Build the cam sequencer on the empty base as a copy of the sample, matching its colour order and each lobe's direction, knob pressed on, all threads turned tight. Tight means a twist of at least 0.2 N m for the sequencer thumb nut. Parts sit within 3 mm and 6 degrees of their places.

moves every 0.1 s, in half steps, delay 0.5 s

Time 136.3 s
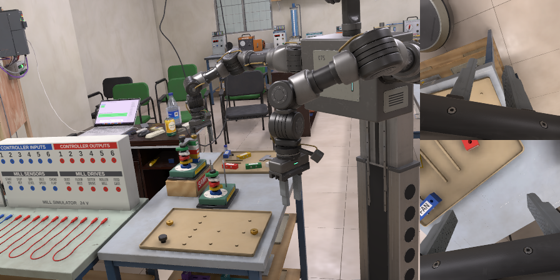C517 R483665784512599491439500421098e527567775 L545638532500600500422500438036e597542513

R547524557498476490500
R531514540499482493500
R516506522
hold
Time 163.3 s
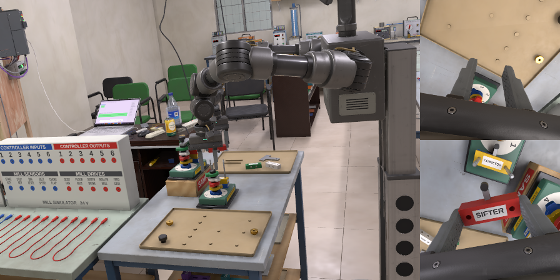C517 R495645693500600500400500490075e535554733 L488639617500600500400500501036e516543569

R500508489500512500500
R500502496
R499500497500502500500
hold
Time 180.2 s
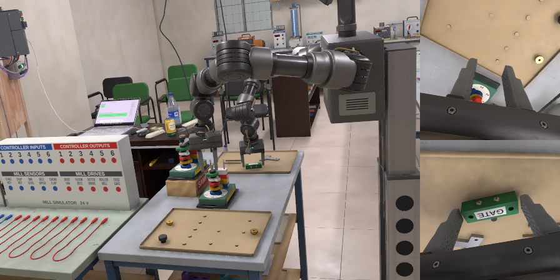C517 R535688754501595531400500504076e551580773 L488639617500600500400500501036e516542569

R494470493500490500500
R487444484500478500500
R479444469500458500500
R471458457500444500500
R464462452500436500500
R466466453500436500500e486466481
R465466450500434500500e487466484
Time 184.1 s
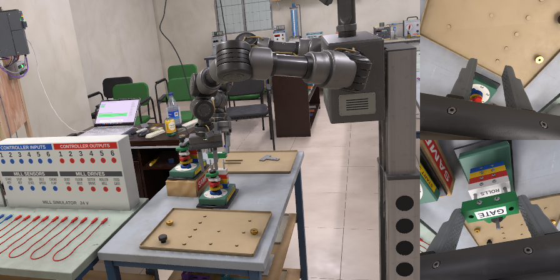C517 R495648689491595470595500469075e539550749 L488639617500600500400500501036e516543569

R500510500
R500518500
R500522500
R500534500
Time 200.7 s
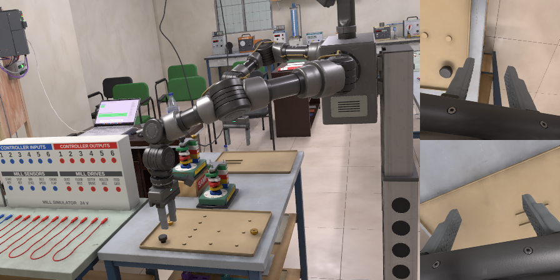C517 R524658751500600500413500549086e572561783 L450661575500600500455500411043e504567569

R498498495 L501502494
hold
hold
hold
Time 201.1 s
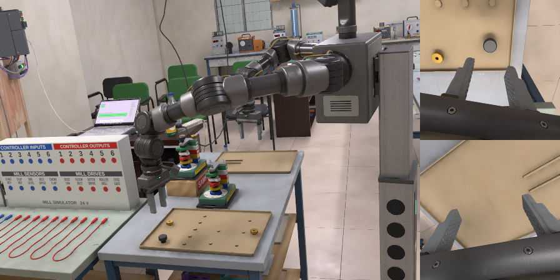C517 R536658763500600500419500559086e584561789 L442661597500600500445500417043e497567581

hold
R500500500
hold
hold
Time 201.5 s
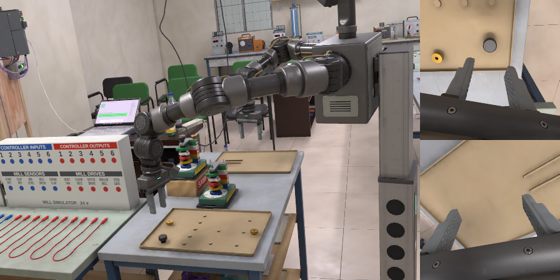C517 R536657762500600500419500558086e584561788 L442661595500600500445500416043e497567580

L500522500
L500548500
L500564500
L498564499
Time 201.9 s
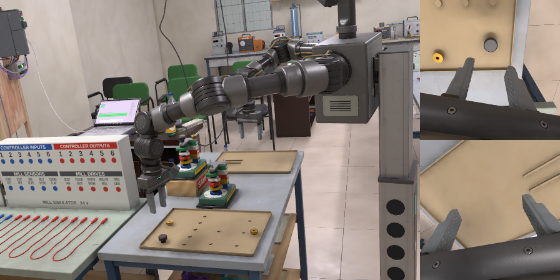C517 R536657762500600500419500558086e584561788 L442661596500600500445500416043e497567580

L498550499
L498534499
L500516500
L502506501
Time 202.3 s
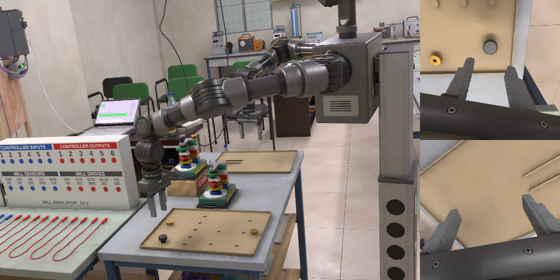C517 R536657762500600500419500558086e584561788 L442668596500600500445500416043e497573582

L500500500500498500500
hold
hold
hold
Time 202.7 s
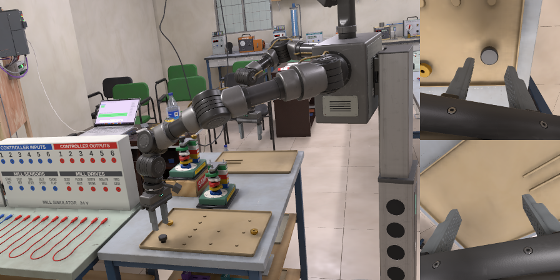C517 R536657762500600500419500558086e584561788 L442678596500600500445500416043e497579586

hold
L502498501
hold
hold
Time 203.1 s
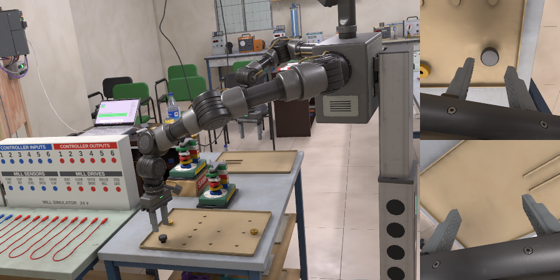C517 R536657762500600500419500558086e584561788 L442678596500600500446500416043e497580586

hold
L500524500
L500548500
L502552501
L500540500
L500522500
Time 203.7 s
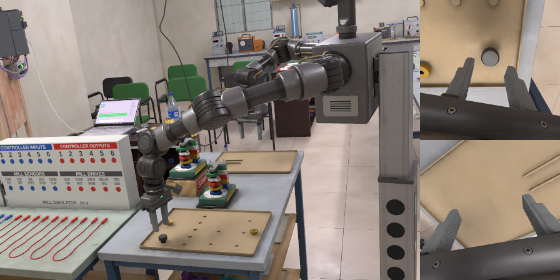C517 R536657762500600500419500558086e584561788 L442678596500600500446500416043e497579586

hold
hold
L500500500500500500469
L500500500
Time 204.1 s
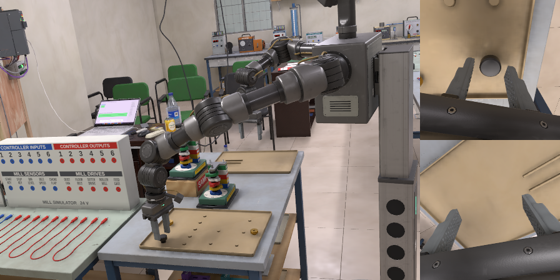C517 R536658762500600500419500558086e584561788 L442687596500600500446500416043e497586590

hold
hold
hold
hold
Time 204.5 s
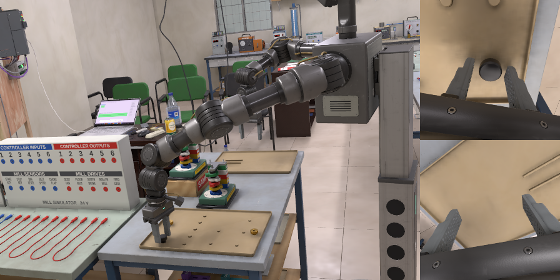C517 R536657762500600500419500558086e584561788 L442688596500600500446500416043e497589592

hold
hold
L504472506
L512446518
L527438544e497434457
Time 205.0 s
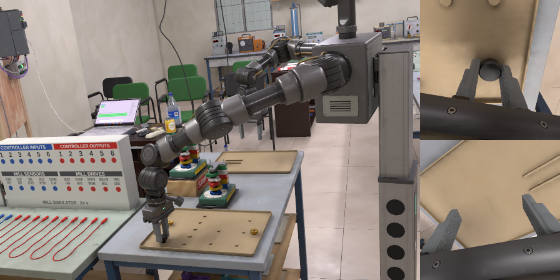C517 R536657762500600500419500558086e584561788 L442688596500600500446500416028e497589592

L540446568
L546448581
L547452583
L547454583
L546454579
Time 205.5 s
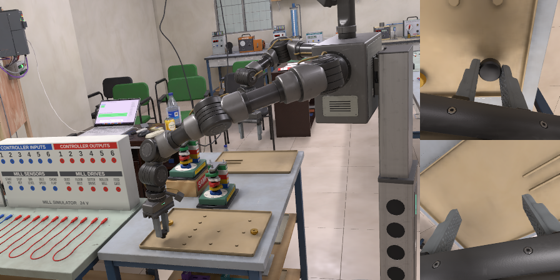C517 R535658762500600500419500558086e584561788 L443681598500600500446500416028e497580585

L547454582
L549454582e492472529
L547452582
Re500498500 L547452583e492464544
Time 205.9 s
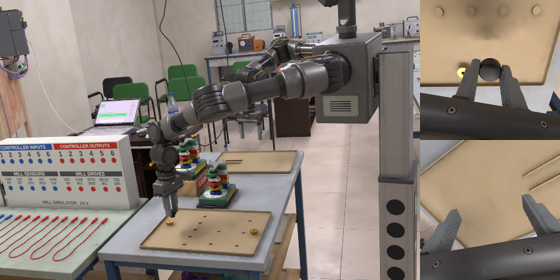C517 R536658762500600500419500558086e584561788 L454670616499600500446500416028e497572582

L546454581e494460550
L547454582e495460552
L549458582e497460562
L547466582e500460565
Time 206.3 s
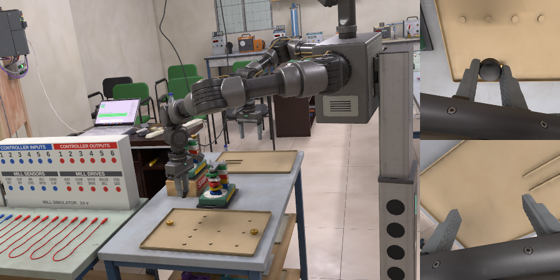C517 R536657762500600500419500558086e584561788 L464660633500600500446500416028e495566588

L545480576
L540488569
L532498557
L525504543
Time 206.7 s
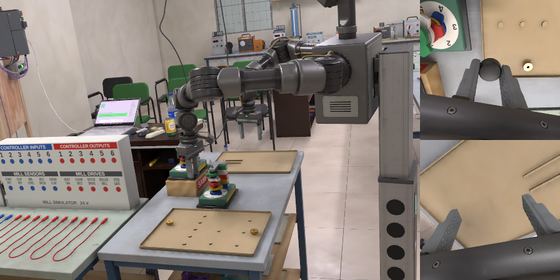C517 R536657762500600500419500558086e584560788 L474650650500600500446500416028e494557600

L517506527
L509504515
hold
hold
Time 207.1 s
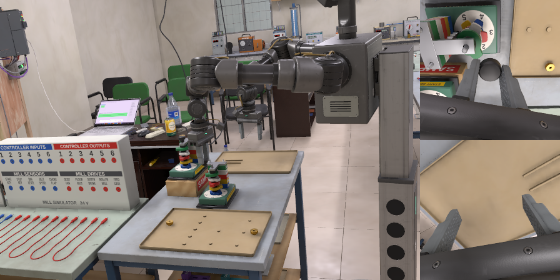C517 R536657762500600500419500558086e584561788 L484646666500600500446500416028e495555612

hold
hold
L508502497
L513502495500498500500
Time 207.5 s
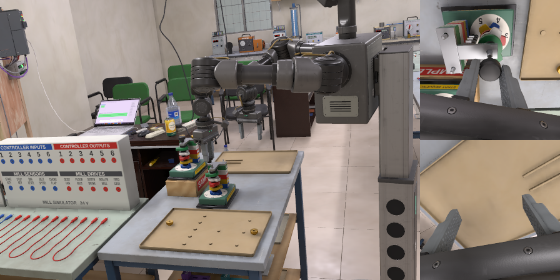C517 R536657762500600500419500558086e584561788 L487647672500600500446500416028e495556616

L511502494
L507502494
L503508497
L500514500
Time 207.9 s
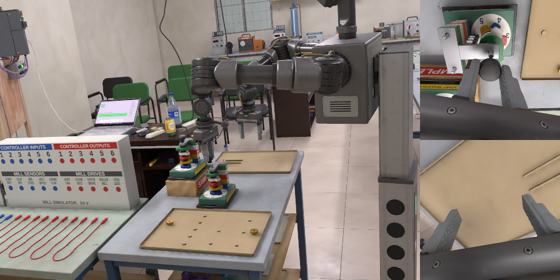C517 R536657762500600500419500558086e584561788 L487648671500600500446500416028e495556615

L500516500
L500512500
L501506498
hold
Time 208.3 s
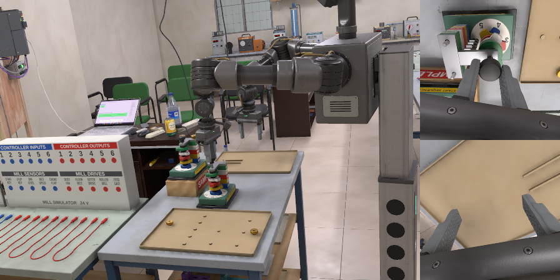C517 R536657762500600500419500558086e584561788 L489648670500600500446500416028e495557614

hold
L502504501
L502508501
L502512501
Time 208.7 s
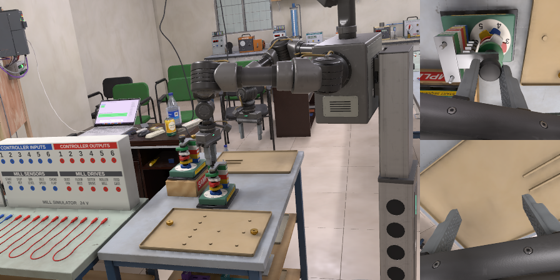C517 R536657762500600500419500558086e584561788 L489651670500600500446500416028e495558615

L500516500
L500518500
L500520500
hold
hold
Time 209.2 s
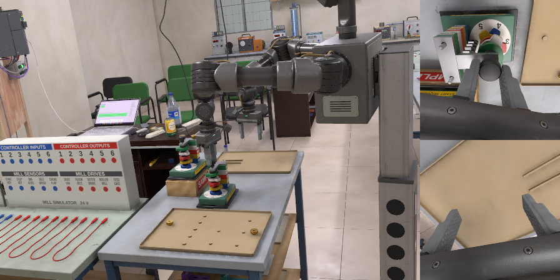C517 R536657762500600500419500558086e584561788 L489651670500600500447500415028e495559615

L503512499
L503504499
L503498499
L503494499
hold
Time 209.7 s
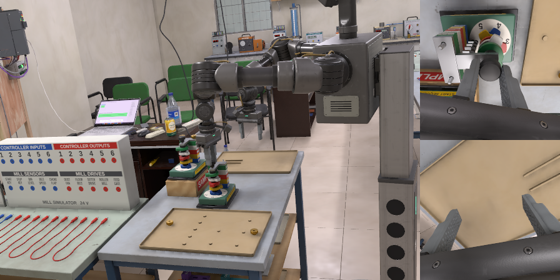C517 R536657762500600500419500558086e584561788 L489651670500600500447500415028e495559615

hold
L503498499
hold
hold
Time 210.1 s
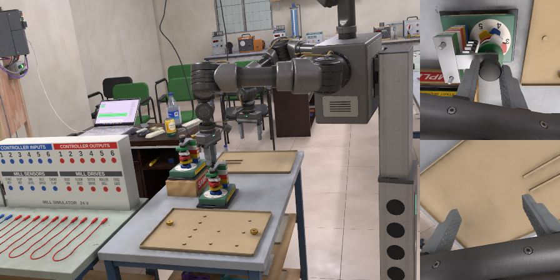C517 R535658762500600500419500558086e584561788 L489651670500600500447500416028e495559614

hold
L500500500500500500500
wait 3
L501500498500500500512
hold
hold
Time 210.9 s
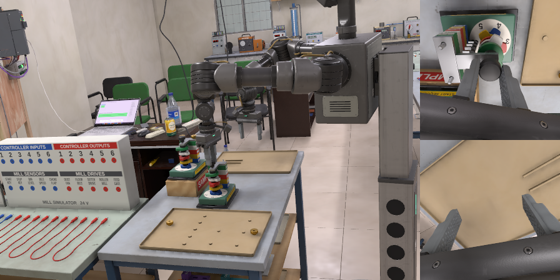C517 R536657762500600500419500558086e584561788 L489651670500600500447500415028e495559614

hold
L500490500
L498460499e503464497
L490440489500498500500e507440490
L466460463500494500500e504460471
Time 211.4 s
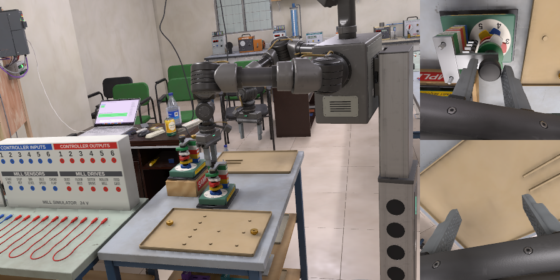C517 R536657762500600500419500558086e584561788 L489652670500600500447500415040e495559614

L441496440500490500500e498494454
L429526428501488498500e495520450
L424542424500488500500e496528459
L427546427500488500500e497536462
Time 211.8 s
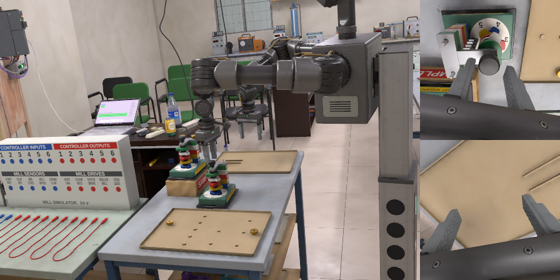C517 R535658762500600500419500558086e584561788 L488645669500600500447500415040e495552613

L430546430499488502500
L432548431499488502500
L432552431499488502500
L435562433500490500500
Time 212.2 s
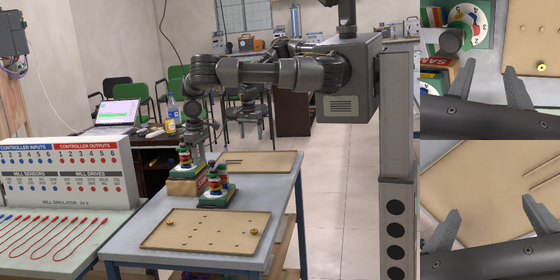C517 R536657762500600500419500558086e584561788 L474648655500600500454501411040e495554603

L441570440500490500500
L449576452499492502500
L461572464499494502500
L474558475499496502500
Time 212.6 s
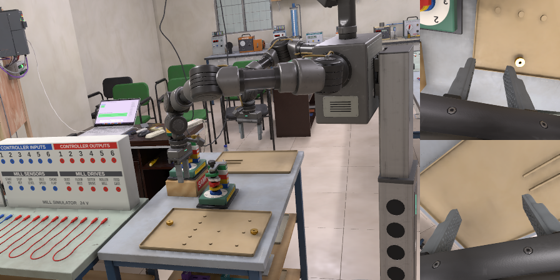C517 R536657762500600500419500558086e584561788 L458658640500600500462500407040e494563598

L485540485
L492520494
hold
hold
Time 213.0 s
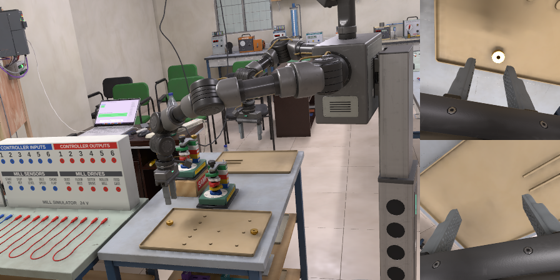C517 R536657762500600500419500558086e584561788 L448672630501600500467500405040e494572600

L502504501
L502524501500498500500
L503546503
L501550503
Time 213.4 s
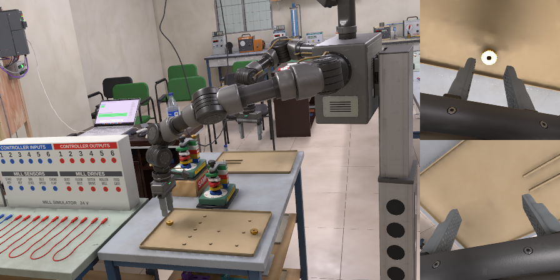C517 R536657762500600500419500558086e584561788 L445679627500600500469500405040e495580605

L500538500
L502522501502500501500
hold
hold
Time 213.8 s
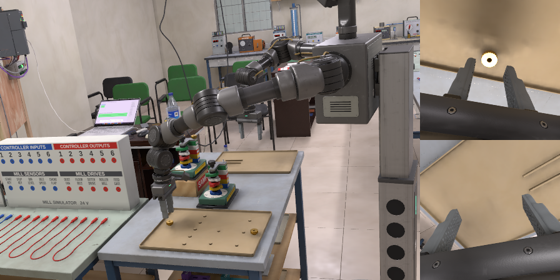C517 R536657762500600500419500558086e584561788 L445684627500600500469500405040e495584607

L500498500500500500469
hold
L500500500
hold
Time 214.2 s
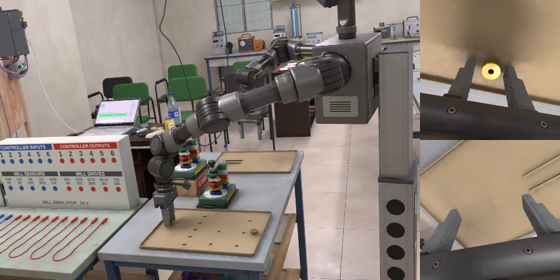C517 R536657762500600500419500558086e584561788 L445690628500600500470500405040e497589609

hold
hold
hold
L505470504500502500500e493464482
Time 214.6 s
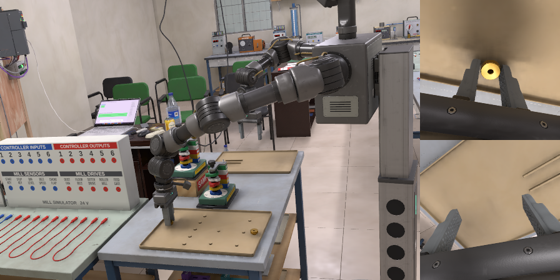C517 R536657762500600500419500558086e584561788 L445690628500600500470500405025e497589609

L513442515500504500500
L531428535500508500500
L549432552500512500500
L556432561500516500500
L559434565501516498500
L557434564499516497500e496450509
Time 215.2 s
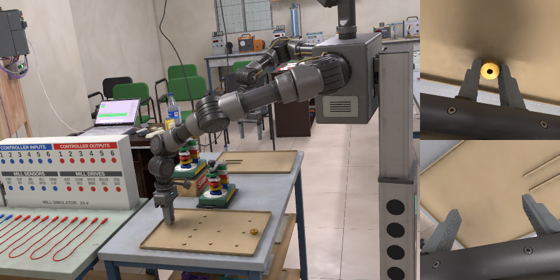C517 R536658762500600500419500558086e584561788 L446688628500600500469500405025e496586607

L555434563498516499500e498448519
L557434564500516500500e501450522
L557434564501516498500
L557438564499516497500
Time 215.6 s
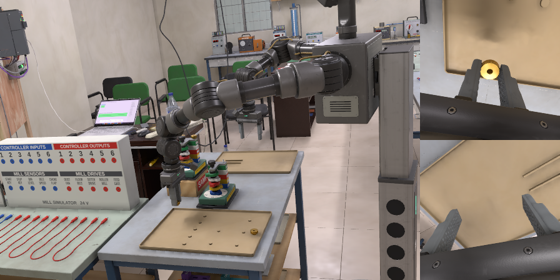C517 R536657762500600500419500558086e584561788 L456671639499600501460500409025e494570600

L556434566501518498500
L559438565501518498500
L559442565500516500500
L563458571500518500500
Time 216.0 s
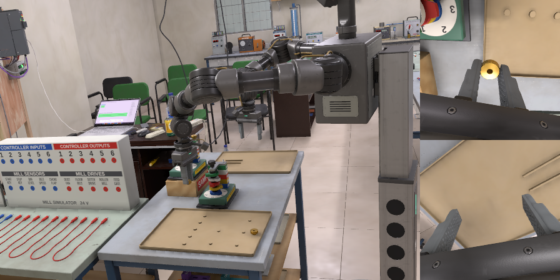C517 R535657762500600500419500558086e584561788 L467658651499600500450500413025e494562603

L565482572498518499500e509486565
L559514565498516499500e508500562
L547538553501512498500
L532546538503510499500
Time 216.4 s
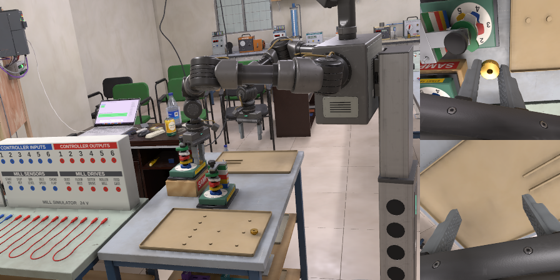C517 R536657762500600500419500558086e584561788 L481643667500600501438501421025e495552612

L520540524
L510526511500504500500
L507514505
hold
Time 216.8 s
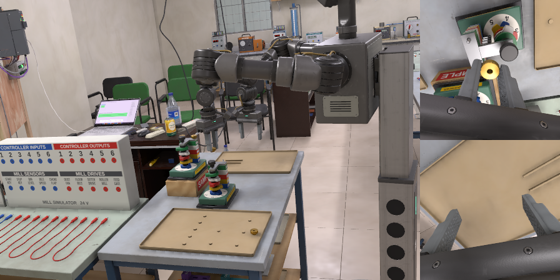C517 R536657762500600500419500558086e584561788 L494642681500600500429500429025e497552625

hold
L502500501
hold
hold
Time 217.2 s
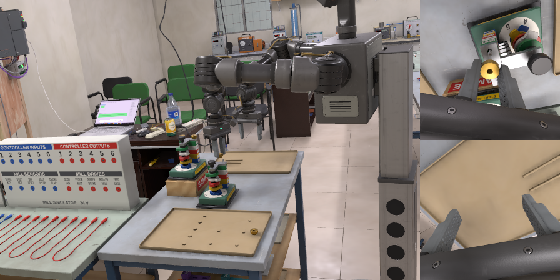C517 R536657762500600500419500558086e584561788 L498649685500600500426500432025e498556629

hold
L505500493
L509502489
L509502489
L507502490
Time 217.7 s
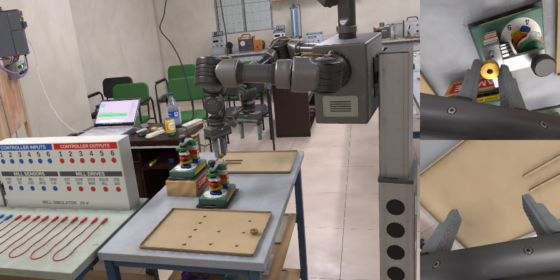C517 R536657762500600500419500558086e584561788 L498650686500600500426500432025e498557630

L505500493
L503502497
L503508499
L501514498
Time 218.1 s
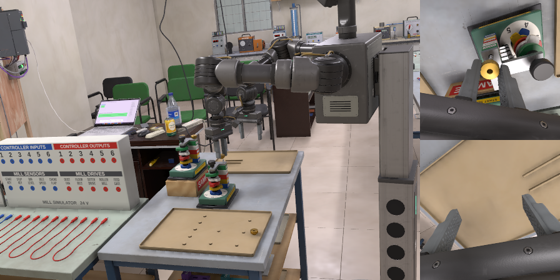C517 R536657762500600500419500558086e584561788 L500650684500600500426500433025e497557628

L500512500
L500510500
hold
hold
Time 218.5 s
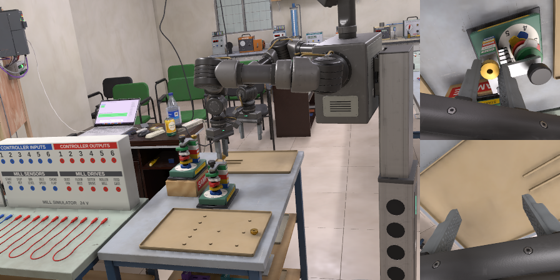C517 R536657762500600500419500558086e584561788 L500651683500600500426500432025e497558627

hold
hold
L500500500500544500500
L500502500500586500500e503482508
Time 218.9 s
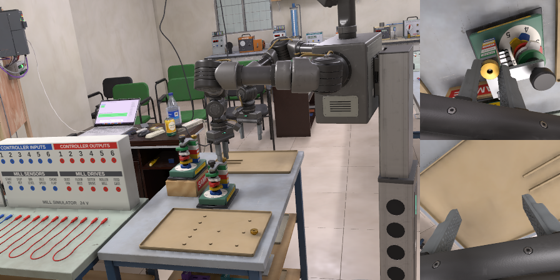C517 R536657762500600500419500558086e584561788 L500653683500600500426501432025e497559627

L500502500500602500500
L500502500500602500500e505476509
L500502500500602500500
L500502500500604500500
L500502500500604500500e506480511
